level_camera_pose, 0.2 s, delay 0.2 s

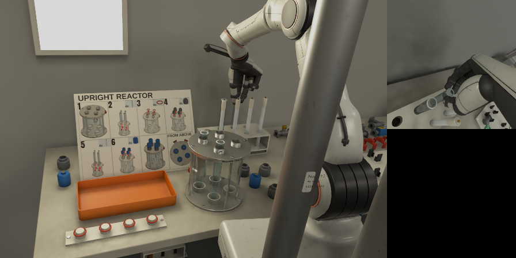R 207 419 1218, 1 100 0, 54 0 84, 15, tips 22 48 176, 33 84 177, 9 83 177, -14 59 82, -31 58 74. Base. Camera 642, 3 42 91, 100 -7 0
R552605554501600500554500584015t500500500i500500500m500500500r500500500l500500500 B500500500

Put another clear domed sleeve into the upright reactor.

R552595554500600500531500595001t502526491i498486495m499486494r500502497l500501498
